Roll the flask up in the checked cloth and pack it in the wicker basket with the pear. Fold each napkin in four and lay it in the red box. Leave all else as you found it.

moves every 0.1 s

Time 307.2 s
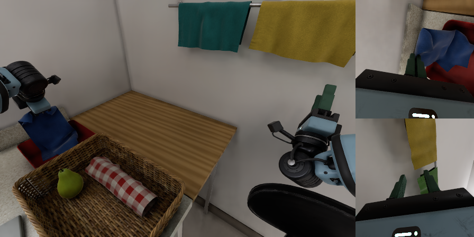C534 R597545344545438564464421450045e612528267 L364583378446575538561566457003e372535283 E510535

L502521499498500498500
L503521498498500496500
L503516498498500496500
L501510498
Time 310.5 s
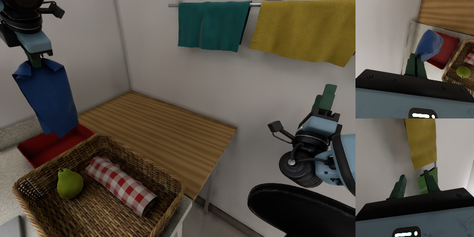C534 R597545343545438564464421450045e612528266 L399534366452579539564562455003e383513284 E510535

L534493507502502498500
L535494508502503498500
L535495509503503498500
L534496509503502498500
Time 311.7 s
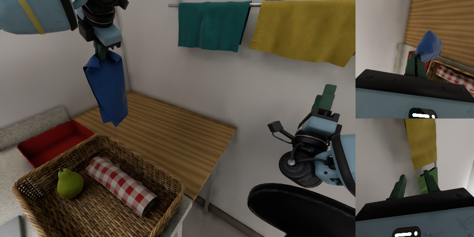C534 R597545343545438564464421450045e612528266 L441532378462578550565561454003e409508297 E510535

L529509514502502498500
L528510512502502498500
L527510511501502498500
L525511509500501498500
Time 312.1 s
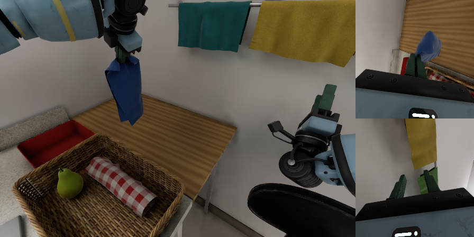C534 R597545343545438564464421450045e612528266 L454537384466578552566560454003e419511302 E510535

L524512507e520502504
L522515504500500499500e518503505
L520518502498499499500
L517523501497499500500
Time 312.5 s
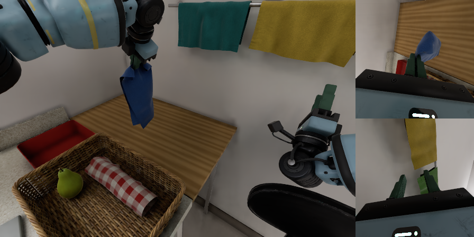C534 R597545343545438564464421450045e612528267 L464543386467579551567558453003e428513304 E510535

L516524499496498501500
L511519499497498501500
L507512499498499500500
L503506499
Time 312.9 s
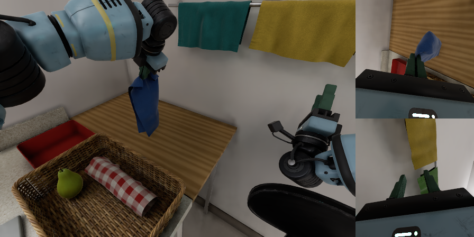C534 R597545343545438564464421450045e612528266 L469552385465581547568556452003e433517306 E510535

hold
hold
hold
hold
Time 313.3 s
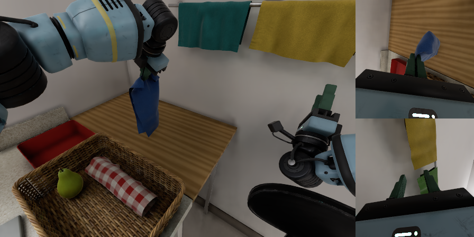C534 R597545343545438564464421450045e612528266 L469552385465582546568556452003e433517306 E510535

hold
hold
hold
hold
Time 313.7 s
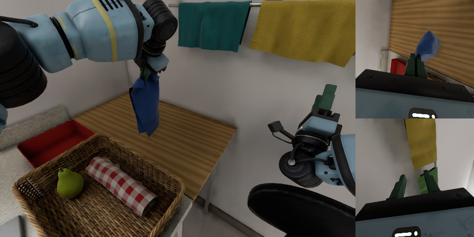C534 R597545343545438564464421450045e612528266 L469552385465582546568556452003e433517306 E510535

hold
hold
hold
hold
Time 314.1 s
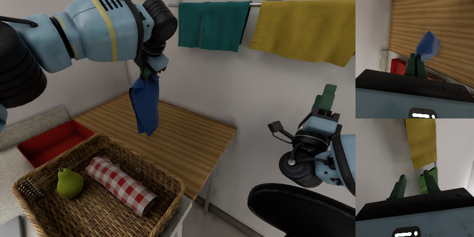C534 R597545343545438564464421450045e612528266 L469552385465582546568556452003e433517306 E510535

hold
hold
hold
L500504498499499500500
L501508496498499500500
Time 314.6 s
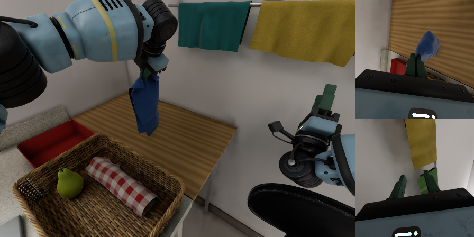C534 R597545343545438564464421450045e612528266 L469553385465582546568556452003e433517306 E510535

L504513493497499499500
L507516491497498499500
L511514490497498499500
L516510491497499499500
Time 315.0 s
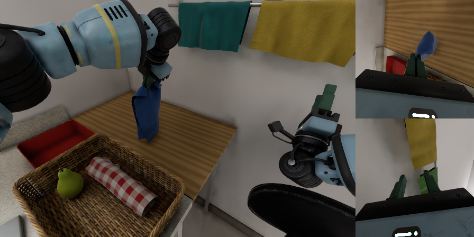C534 R597545343545438564464421450045e612528266 L472559381465584542570553451003e434520307 E510535

L521507492497499500500e517500499
L524506493497499500500
L524506493
L522507492498500499500
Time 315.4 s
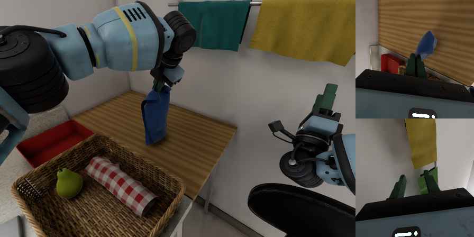C534 R597544343545438564464421450045e612527266 L480561378465586538570551450003e442520307 E510535

L520510492498500498500
L520511491498499498500
L519512491498499498500
L519513491498500498500
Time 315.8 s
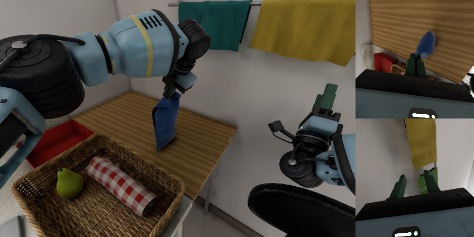C534 R597544343545438564464421450045e612527266 L490565374467587535572548450003e448523307 E510535

L517515491498500498500
L516515490498500498500
L515516490497500498500
L514517491497499498500e508505499
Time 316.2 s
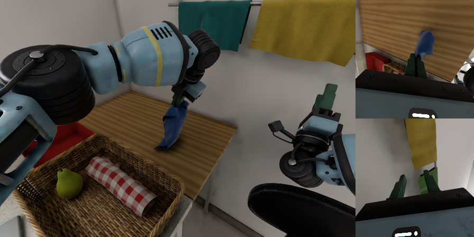C534 R597544343545438564464421450045e612527266 L498573369469590532574543448003e451526308 E510535

L514518491497499498500
L513518491498500498500
L513522491497500497500
L512519492497500497500
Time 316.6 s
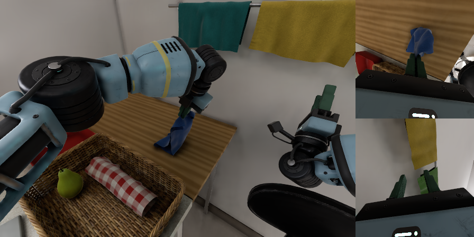C534 R597545344545438564464421450045e612528267 L503581366472592528575540447003e454531308 E510535

L511520492497500497500
L511520492497499497500
L510521493496499497500
L509521494496500497500
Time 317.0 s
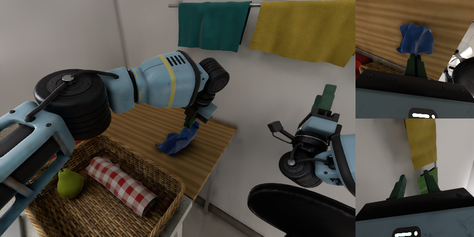C534 R597545344545438564464421450045e612528267 L508591362476594523577533446003e456536309 E510535

L509522493496500497500
L508522493496500497500
L508523494495499497500
L507523495495499496500e504511500
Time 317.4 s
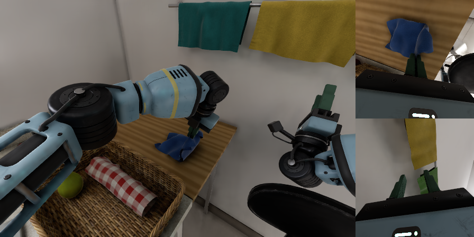C534 R597545344545438564464421450045e612528267 L512601359480597516579526444003e458542309 E510535

L507523495496500496500
L506523495496500495500
L506523495496500495500
L506522496496500495500
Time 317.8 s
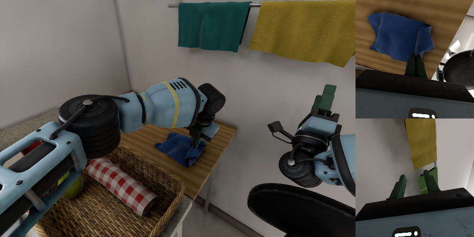C534 R597545344545438564464421450045e612528267 L515611357487599510581516443003e458548309 E510535

L506522495496500494500
L505521495496500494500
L502516497497500496500
L502510498498500497500
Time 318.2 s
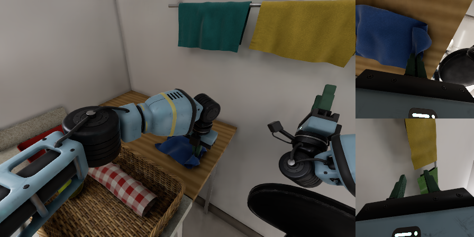C534 R597545344545438564464421450045e612528267 L517620355494600504581507442003e457554310 E510535

hold
hold
hold
hold
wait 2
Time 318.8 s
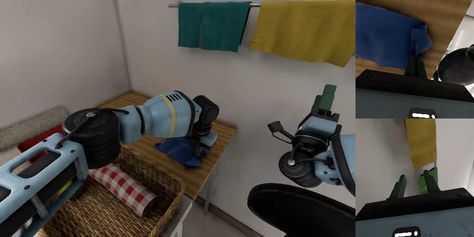C534 R597545344545438564464421450045e612528267 L517621355495600503582506442003e457555310 E510535

L505501497499500499500
L510502494499500498500
L511503492
L510504493
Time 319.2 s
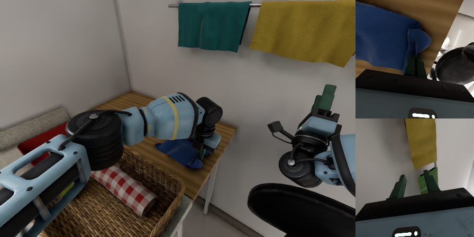C534 R597545344545438564464421450045e612528267 L521621352497600502582504442003e458555309 E510535

L507505495
L504505497500500500511
L503504498
L504502498500500500516
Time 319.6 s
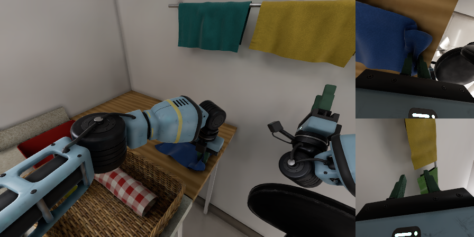C534 R597545344545438564464421450045e612528267 L523623351497600502582504442020e460557308 E510535

L505501497
L505500496500500500512
L505499496e504496500
L505498497500500500505
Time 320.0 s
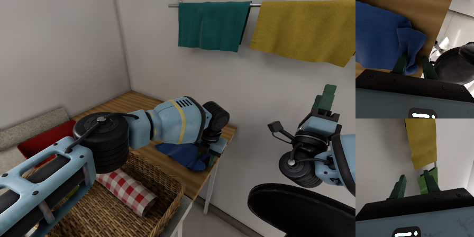C534 R597545343545438564464421450045e612528266 L525623349497600502582504442043e462556308 E510535

L504494498
L502491499
L500490500
L498489501
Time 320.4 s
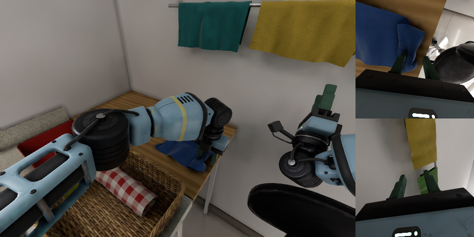C534 R597545343545438564464421450045e612528266 L526619349497600502582504442044e462554308 E510535

L495483503
L493478505
L491477506
L489479507
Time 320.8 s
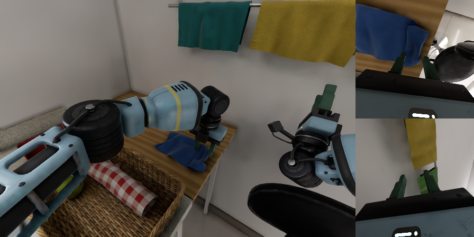C534 R597545343545438564464421450045e612528266 L523610351497600502582504442044e459550309 E510535

L486481508499501500500
L484482510499503499500
L482484511500505499500
L480486511500507499500e485490504
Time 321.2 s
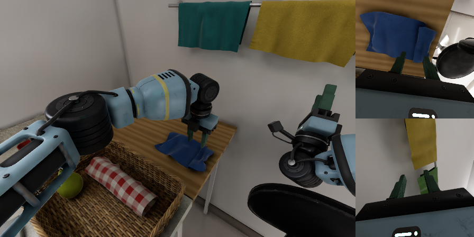C534 R597545343545438564464421450045e612528266 L515603355498600502578502438044e453546310 E510535

L479488512499508499500e485491502
L479490512498508499500
L483494509499506499500
L489497506500504500500
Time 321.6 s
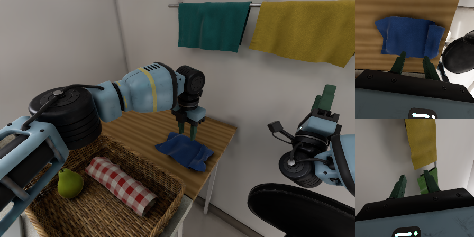C534 R597545344545438564464421450045e612528267 L507599360500600500571500430044e447544312 E510535

L495498503500502500500
hold
hold
hold
L498500501500503500500
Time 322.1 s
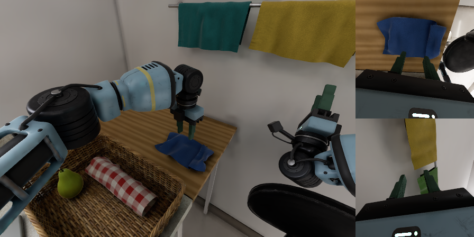C534 R597545344545438564464421450045e612528267 L507599361500600500571500429044e446543312 E510535

L494500501500507500500
L490501503500512500500
L486501504500516500500
L484501505501518500500
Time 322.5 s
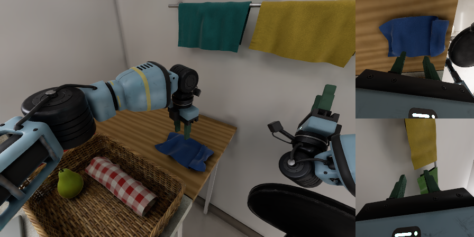C534 R597545344545438564464421450045e612528267 L503599362500600500560500420044e443544312 E510535

L484502505501518500497
L485503504500518501500
L485503504500517501500
L486503504501517500500e488498501
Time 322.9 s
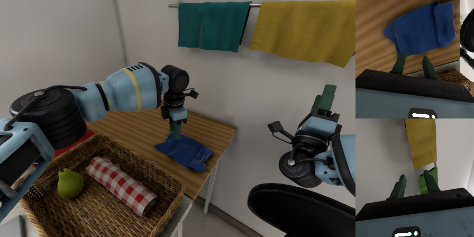C534 R597545344545438564464421450045e612528267 L496600364500600501533501406041e437545313 E510535

L487503504501516500500
L487503503500516500500
L488504504500515500500
L488505504500514500500
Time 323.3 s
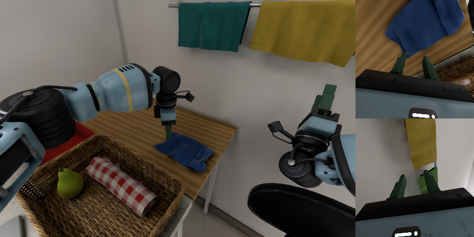C534 R597545344545438564464421450045e612528267 L490601365500600502509502400041e433545313 E510535

L489506503501514500497
L490506503501513500500
L491505503500513501500
L491506503500512501500
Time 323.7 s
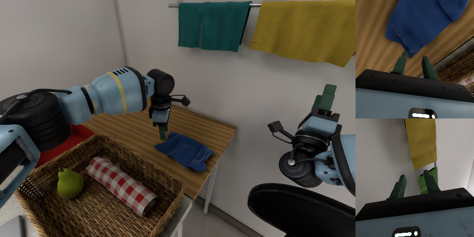C534 R597545344545438564464421450045e612528267 L486604367501600502491502400038e429547313 E510535

L491507502500511500500
L492507502500511500500
L494507502500511500500
L495507502501510500500
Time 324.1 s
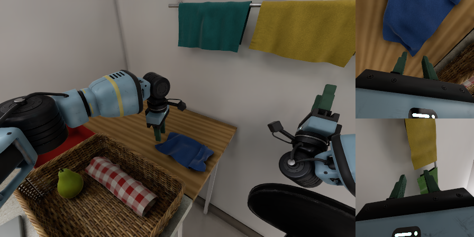C534 R597545343545438564464421450045e612528267 L482607368501600502471502404038e427548312 E510535

L495507502501510500497
L495507501500509500500e497500500
L496508501500508500500
L498508501500508500500
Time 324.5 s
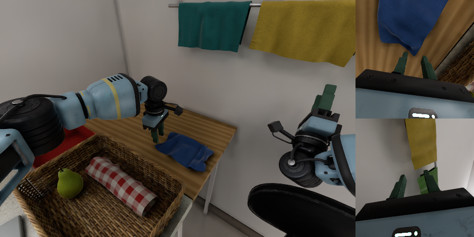C534 R597545343545438564464421450045e612528266 L480610368501600502459503409035e425549312 E510535

L499509500500507500500
L499509500500507500500
L499510500500507500500
L500512500500506500500
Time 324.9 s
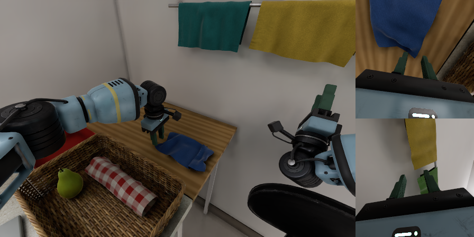C534 R597545343545438564464421450045e612528266 L479614368501600502448503415035e425552312 E510535

L500515500500505500500
L500516500500504500500
L500515500500503500500
L500513500
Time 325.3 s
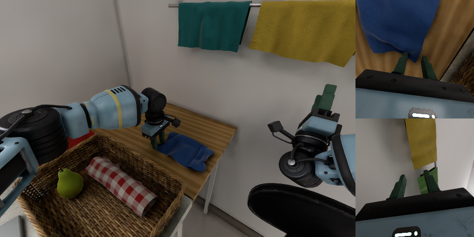C534 R597545343545438564464421450045e612528266 L479621368502600502443503418035e426555312 E510535

L500511500
L500508500
L499509500
L500503501
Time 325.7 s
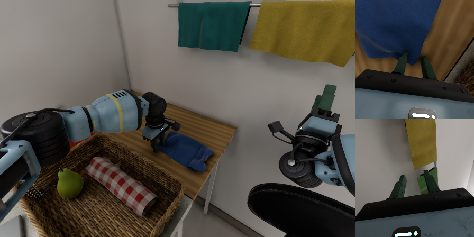C534 R597545343545438564464421450045e612528267 L480624368502600502442503418034e426557312 E510535

hold
hold
hold
R497502501498500501500e504504498
R494505500495500503503e506507497
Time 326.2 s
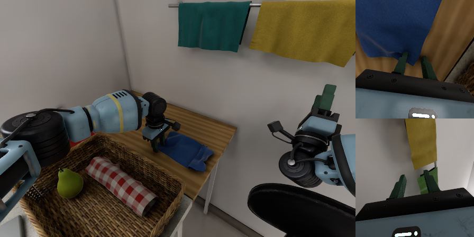C534 R597545344546439565465420450045e613529266 L480624368502600502442503418034e426557312 E510535

R490509500492500506500e506507497
R486512500489500508500e505509498
R483514500487500509500e505512499
R482516500486500509500e504513500
